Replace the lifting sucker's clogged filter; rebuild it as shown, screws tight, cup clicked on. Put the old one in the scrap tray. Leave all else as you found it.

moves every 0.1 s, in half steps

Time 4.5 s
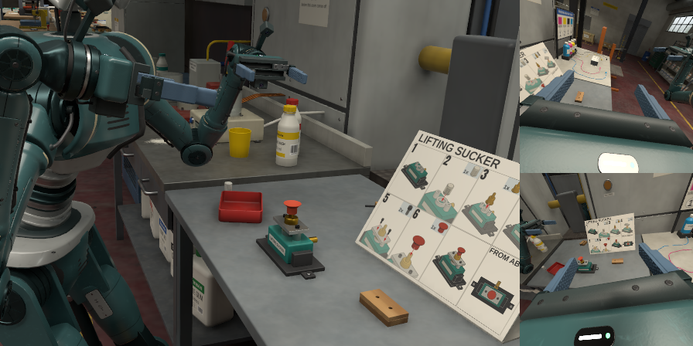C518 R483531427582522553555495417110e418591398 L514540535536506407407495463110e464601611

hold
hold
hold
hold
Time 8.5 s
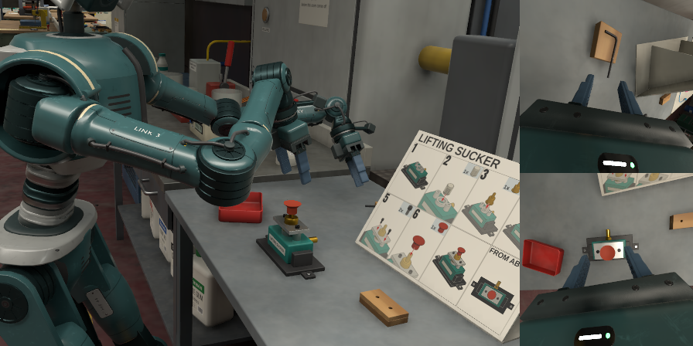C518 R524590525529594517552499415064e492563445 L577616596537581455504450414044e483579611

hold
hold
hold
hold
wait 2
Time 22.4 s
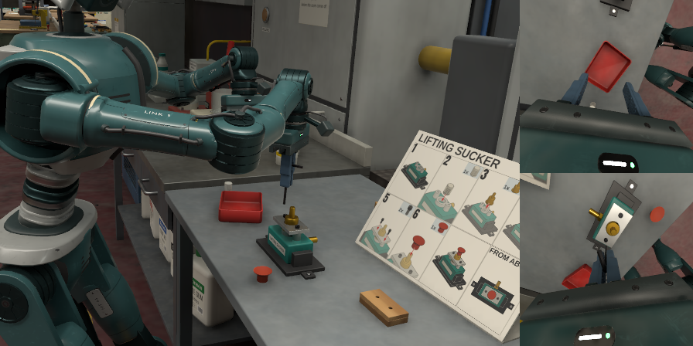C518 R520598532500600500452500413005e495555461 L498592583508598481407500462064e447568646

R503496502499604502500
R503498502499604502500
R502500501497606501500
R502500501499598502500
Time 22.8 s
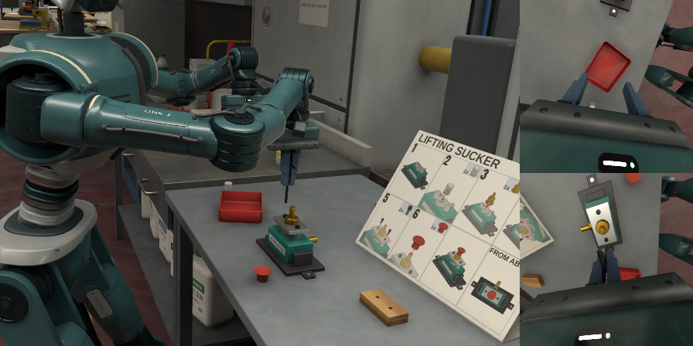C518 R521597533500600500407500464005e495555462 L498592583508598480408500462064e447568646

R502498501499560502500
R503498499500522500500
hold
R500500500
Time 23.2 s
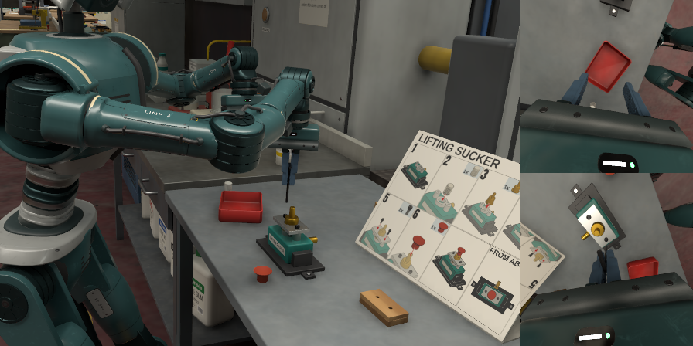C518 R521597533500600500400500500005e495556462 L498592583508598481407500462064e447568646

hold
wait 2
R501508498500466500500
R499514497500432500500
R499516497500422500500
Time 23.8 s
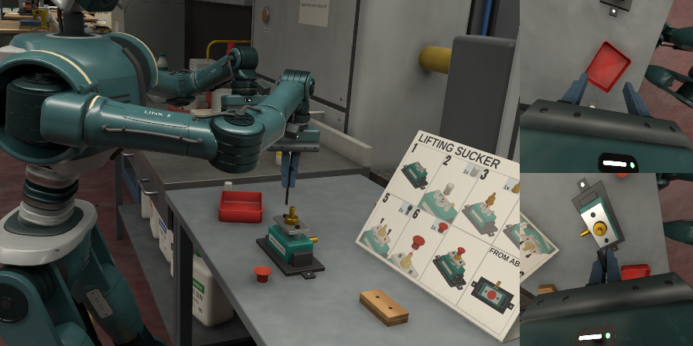C518 R521599532499600500403499475005e495556462 L498592583508598481407500462064e447568646

R499516497501420498500
R500516496501422498500
R500516496500428500500
R498516499500454500500
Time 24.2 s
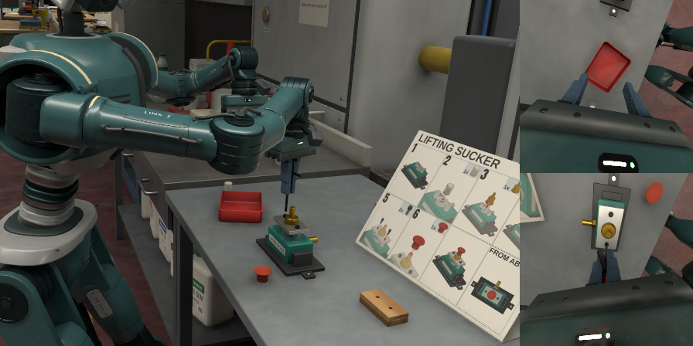C518 R521602532500600500433499426005e495556461 L498592583508598481407500462064e447568646

R499514502
R500510500
R500508500500500500500
R500506500500496500500
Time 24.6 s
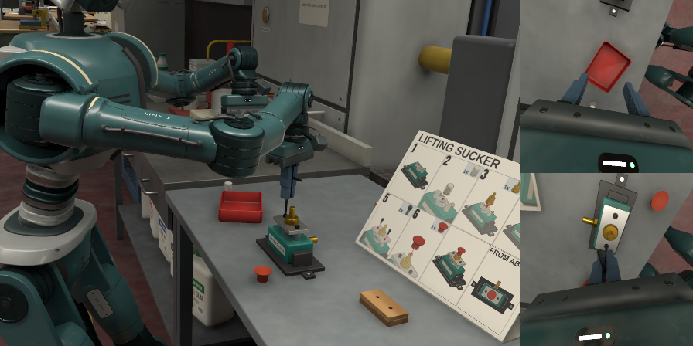C518 R521605532500600500438500421005e495557461 L498592583508598481407500462064e447568646

R500504500500492500500
R500506500500484500500
R500506500500470500500
R500506500500436500500
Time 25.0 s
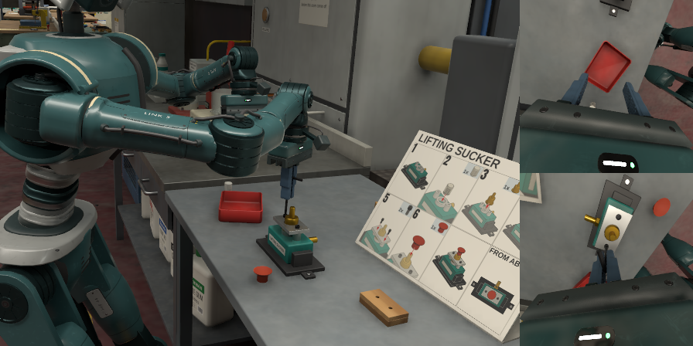C518 R521605532500600500450500414005e495557461 L498592583508598481407500462064e447568646

R500506500500404500500
R500506500502390501500
R500506500502388501500
R499506502500388500500
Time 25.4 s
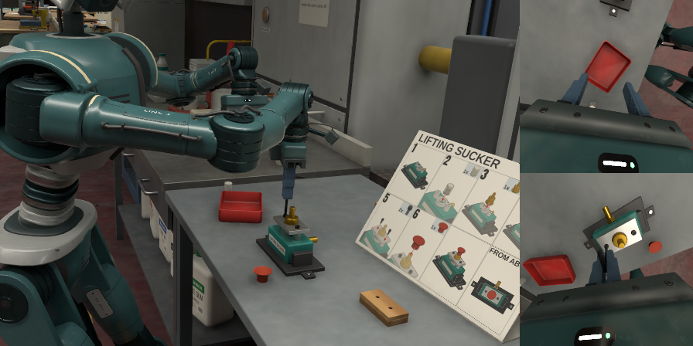C518 R521605532500600500524500403005e495555461 L498592583508598481407500462064e447568646

R499506502501386498500
R499506502502386501500
R499506502502386501500
R499506502502386501500
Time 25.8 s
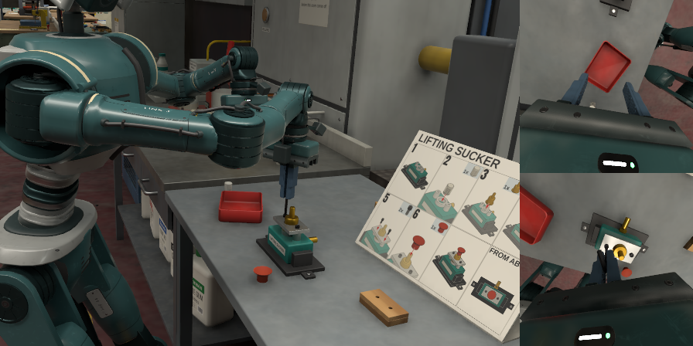C518 R521605532500600499589500455005e495553461 L498592583508598481407500462064e447568646

R499506502503388499500
R499506502503386499500
R499506502501386498500
R499506502500384500500
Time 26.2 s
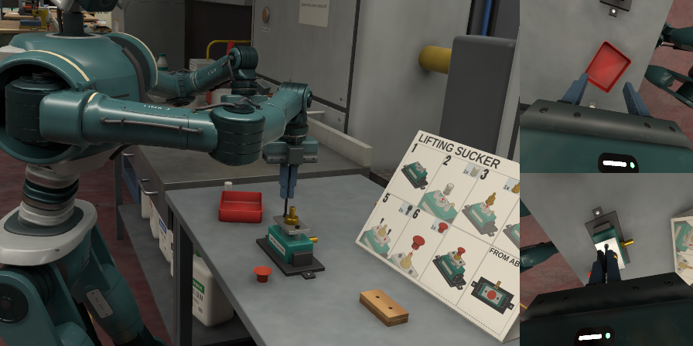C518 R520605532500600500593500537005e496552460 L498592583508598481407500462064e447568646

R500506500502384501500
R500506500502386501500
R500506500503386499500
R500506500501386498500
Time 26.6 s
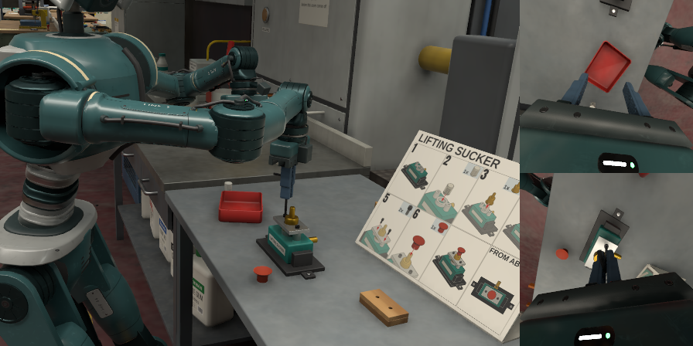C518 R520605532500600500532500595005e496551460 L497592583508598481407500462064e447568646

R500504500501388498500
R500504500500386500500
R500504500500384500500
R500504500503386499500
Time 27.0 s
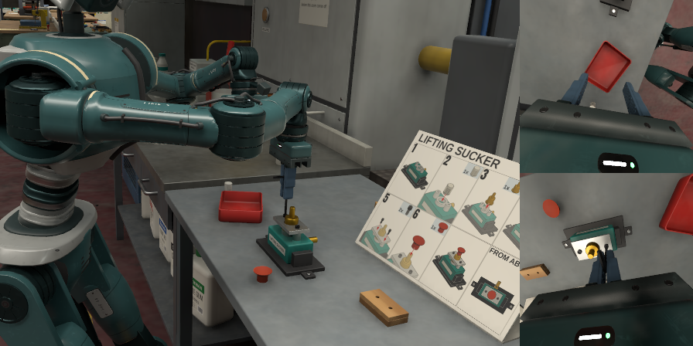C518 R520605532500600499459501591005e496550460 L498592583508598481407500462064e447568646

R500504500503394499500
R502504501500434500500
hold
R500504500500496500500
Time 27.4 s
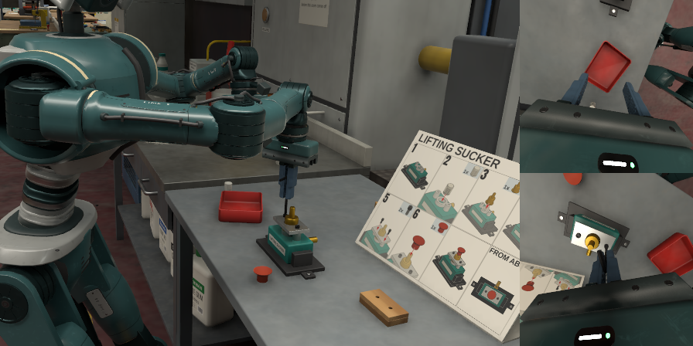C518 R520605531500600499414500551005e496550460 L498592583508598481407500462064e447568646

hold
R500504500502504501500
R500496500500524500500
R499486502500548500500
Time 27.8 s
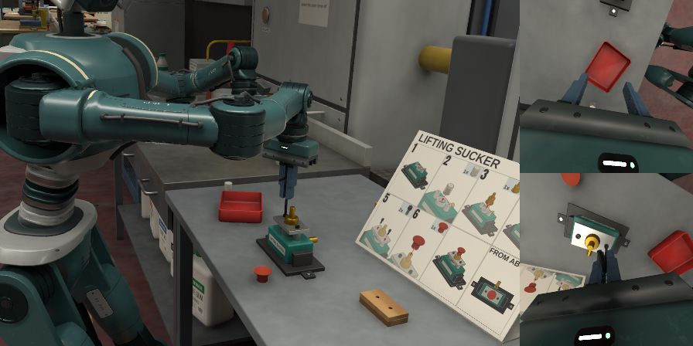C518 R520604531500600500418500557005e496550460 L498592583508598481407500462064e447568646

R499486502500580500500
R500494500499606502500
R500500500499616502500
R499502502499618502500
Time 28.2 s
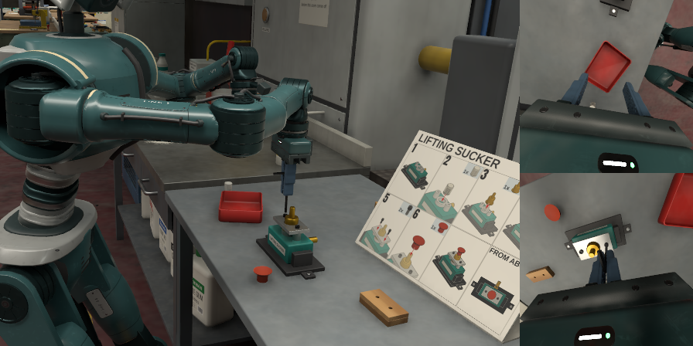C518 R520603531500600499476500597005e496549460 L498592583508598481407500462064e447568646

R499500502500618500500
R502500501500618500500
R502500501499620502500e499512502
R500500500499618502500
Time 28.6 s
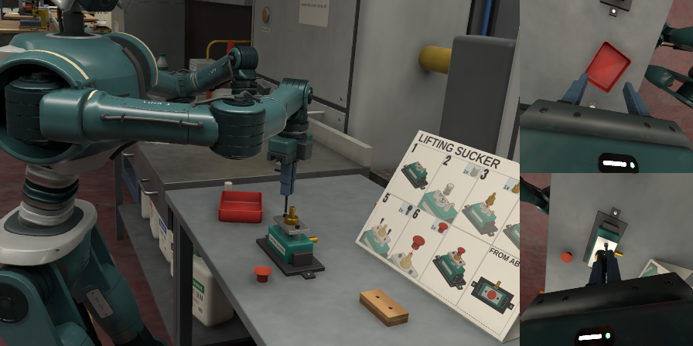C518 R520603532499600500561500579005e496550460 L498592583508598480408500462064e447568646

R500502500498618499500
R500502500498618499500
R502500501499618502500
R503500499499618502500
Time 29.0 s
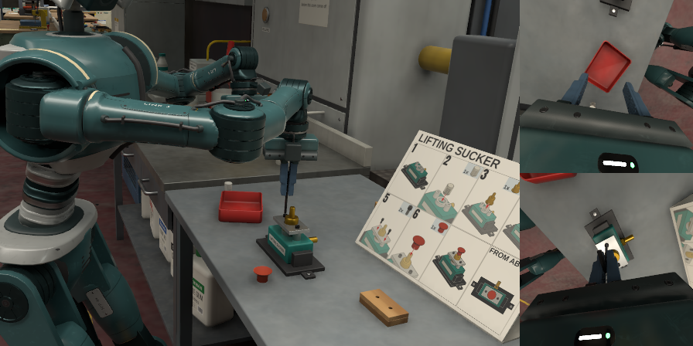C518 R521603532500600500600500502005e496551461 L498592583508598481407500462064e447567646

R501500498500620500500
R500500500498620499500
R500500500499616502500
R500500500499618502500
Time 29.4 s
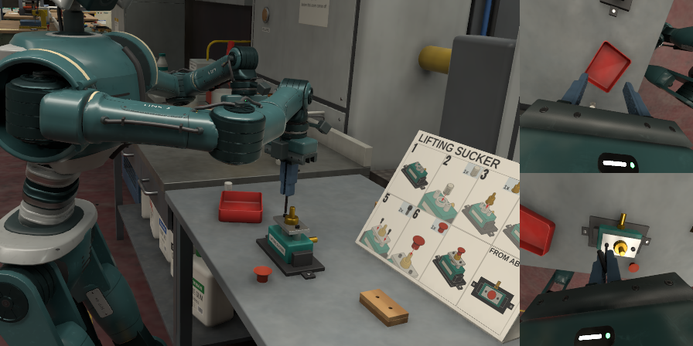C518 R521603532500600500564500423005e495552460 L498592583508598481407500462064e447567646

R501500498499618502500
R501500498497618501500
R501500498497618501500
R500502500500618500500
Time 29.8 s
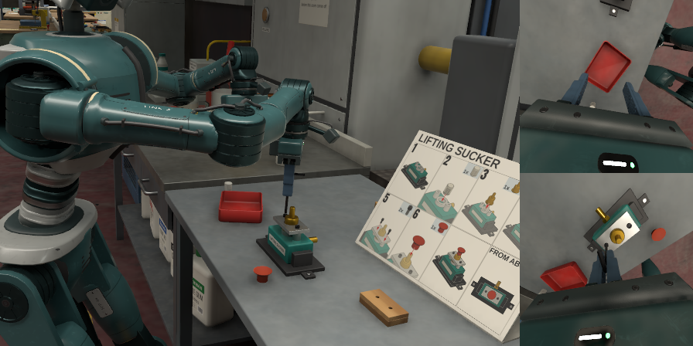C518 R521603532500600499479499402005e495553461 L498592583508598481407500462064e447567646

R498502499500616500500
R498500499499614502500
R498500499499588502500
R500502500497558501500
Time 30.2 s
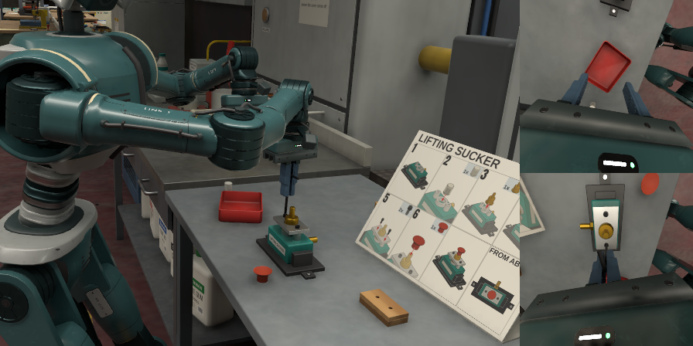C518 R521603531500600500415500447005e495554460 L498592583508598481407500462064e447567646

R500508500498530499500
R500512500500510500500
R500510500
R500504500500492500500
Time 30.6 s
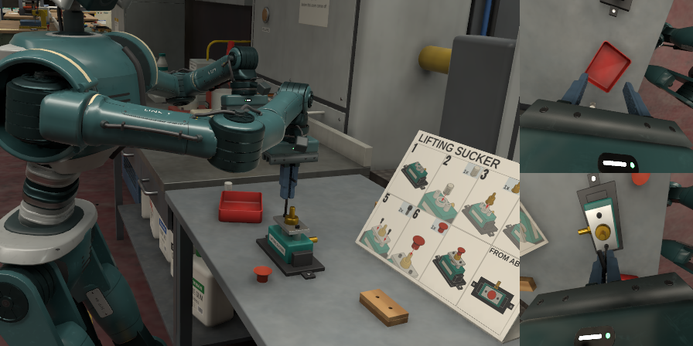C518 R521604532500600500409500459005e495555460 L498592583508598481407500462064e447567646

R500504500500450500500
R500504500500406500500
R500504500501386498500
R500502500503382499500
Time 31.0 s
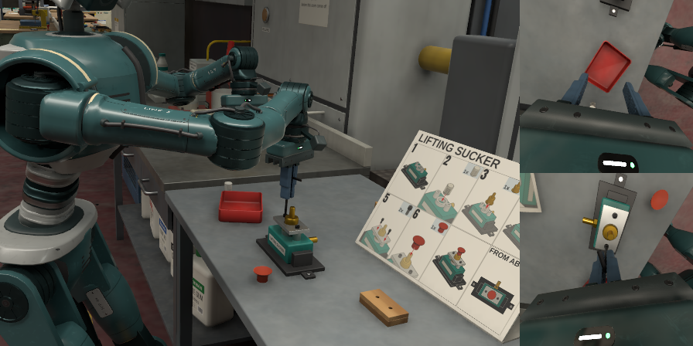C518 R521604532500600500446500416005e495554460 L498592583508598481407500462064e447567646

R502502501502380501500
R502502501500380500500
R499502502501382498500 L500500500
R499502502501382498500
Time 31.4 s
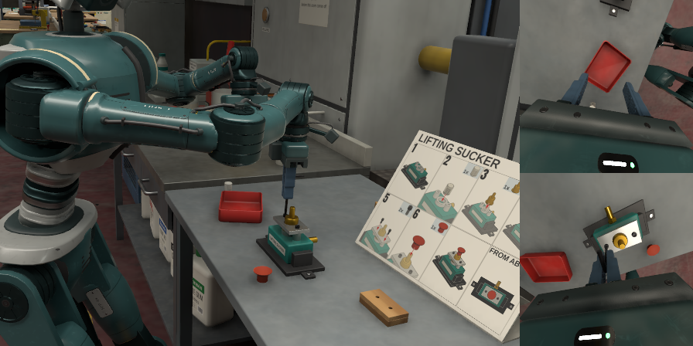C518 R521604532500600500532500405005e495552460 L498592583508598481408500462064e447567646

R499502502501382498500
R499502502502384501500
R500502500502384501500
R500502500501384498500
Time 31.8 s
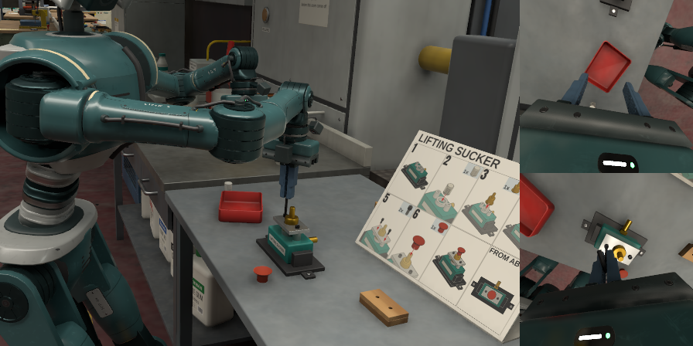C518 R521604532500600500594500465005e496551460 L498592583508598481407500462064e447567646

R499502502501382498500
R500502500500384500500
R500502500502384501500
R500502500502382501500
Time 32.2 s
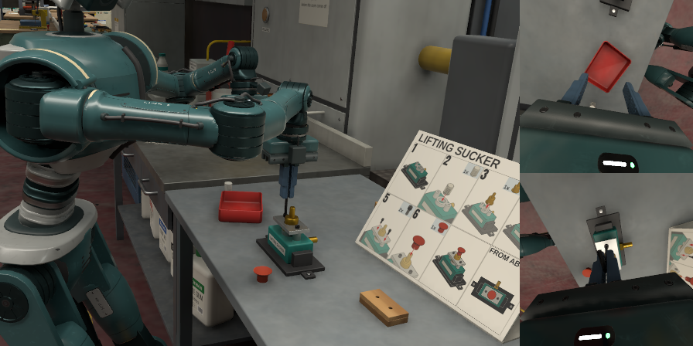C518 R521604532500600499587501550005e496550460 L498592583508598481407500462064e447567646

R500502500501382498500
R500502500501384498500
R500502500503382499500
R500502500502382501500
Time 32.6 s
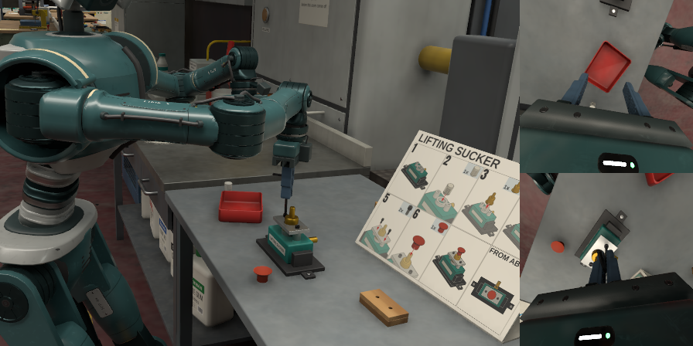C518 R520604532500600500515500599005e496549460 L498592583508598481407500462064e447567646

R500502500501384498500
R500502500501382498500
R500502500501382498500
R502502501500390500500
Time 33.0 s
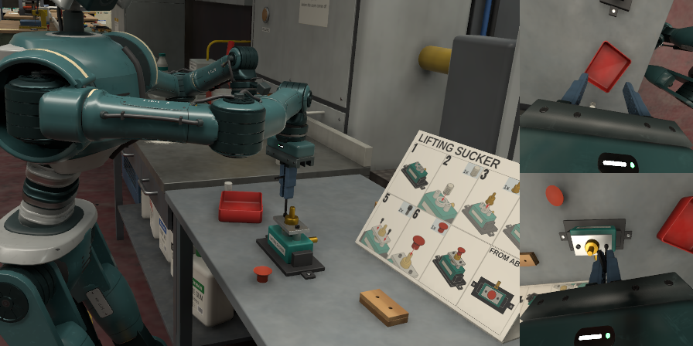C518 R520604531500600500442500581005e496549460 L498592583508598481407500462064e447567646

R502502501500432500500
R500502500500476500500
hold
hold
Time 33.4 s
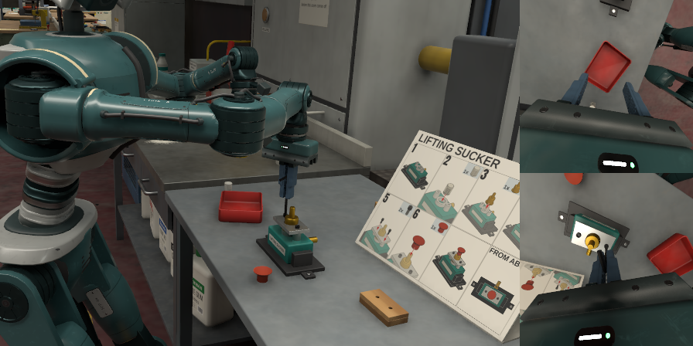C518 R520604531500600499414500550005e496548460 L498592583508598481407500462064e447567646

R500492500502524501500
R500484500502552501500
R499486502500582500500
R499496502497606501500
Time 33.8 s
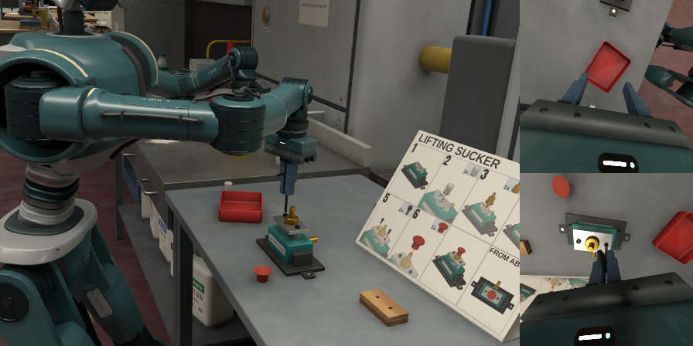C518 R520602531500600500438500578005e496548460 L498592583508598481407500462064e447567646

R501500503499616502500e499510502
R502500501500620500500
R500500500500618500500
R500500500499616502500
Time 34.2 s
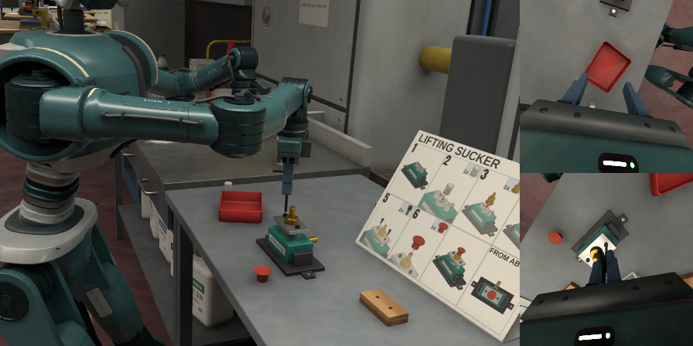C518 R520602532500600500510500599005e496549460 L498592583508598480407500462064e446567646

R500500500499618502500
R500500500499618502500
R500500500500618500500
R502502501498618499500
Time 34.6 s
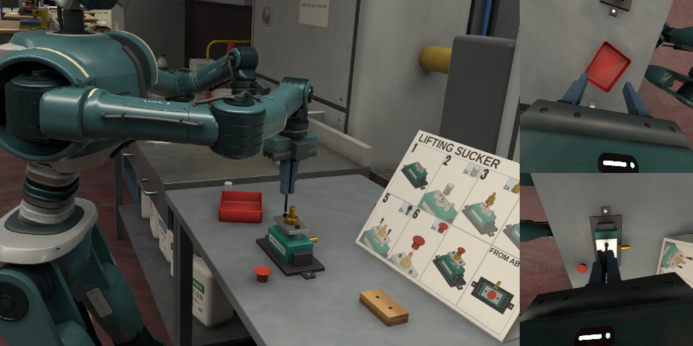C518 R521602532500600500589500545005e496549460 L498592583508598481407500462064e446567646

R502502501499620502500
R500500500499618502500
R500500500499618502500
R500500500500618500500
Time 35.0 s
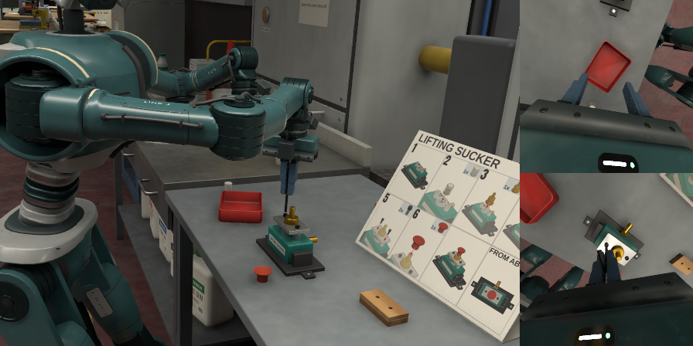C518 R521602532500600500591500458005e496550460 L498592583508598481407500462064e446567646

R501500498498618499500
R501500498497618501500
R500500500499618502500
R500500500500618500500
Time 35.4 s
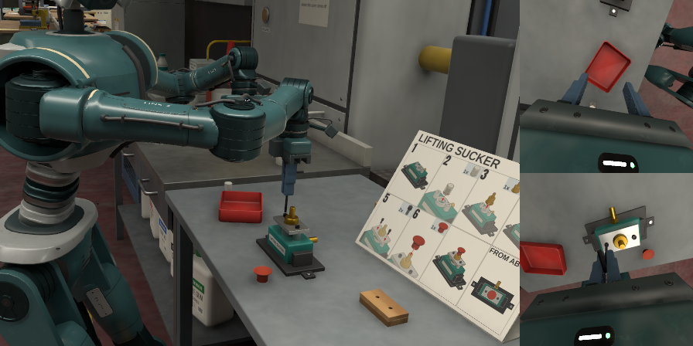C518 R521602532500600500524500403005e496551460 L498592583508598481407500462064e446567646

R501500498499618502500
R499500497499618502500
R498500499497618501500
R500500500497614501500
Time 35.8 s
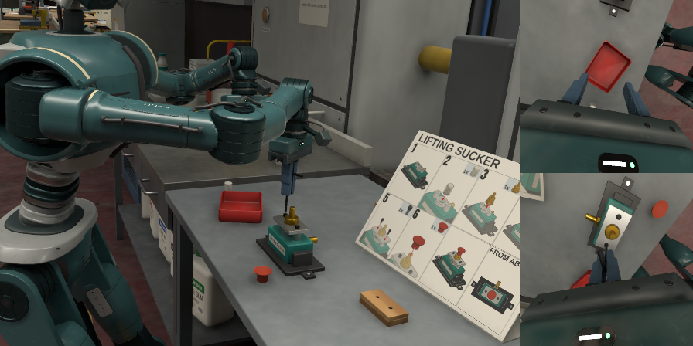C518 R521602531500600500449500414005e495552460 L498592583508598480407500462064e446567646

R500502500500590500500
R500504500500562500500
R500508500500532500500
R500512500
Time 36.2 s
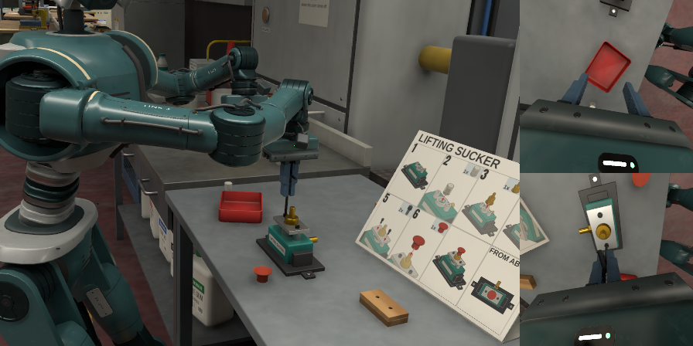C518 R521603531500600500409500458005e495553460 L498592583508598481407500462064e446567646

hold
R500502500500490500500
R500500500500450500500
R500500500500408500500
